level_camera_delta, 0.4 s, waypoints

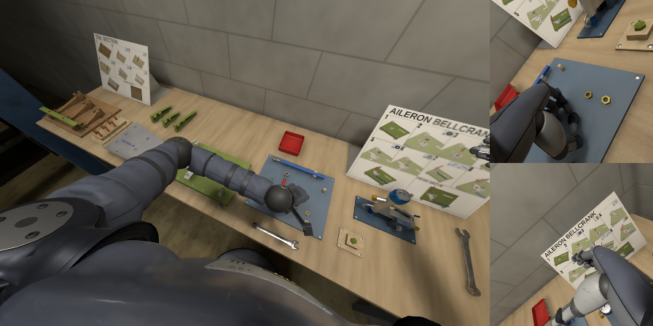R 486 255 212, -49 43 76, 87 29 40, 96, tips 15 -12 123, 21 106 124, 4 106 125, -13 107 122, -28 104 102. L 183 606 212, 0 100 0, -83 0 -56, 9, tips 18 -30 107, 18 -63 108, 6 -44 67, -10 -40 59, -21 -39 54. Base. Head 17 56. Camera 613, 0 83 56, 100 0 0

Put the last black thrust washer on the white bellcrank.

R500500500 L448454525500487500491t499497498i501505498m500499498r499499498l501499499 B500500500
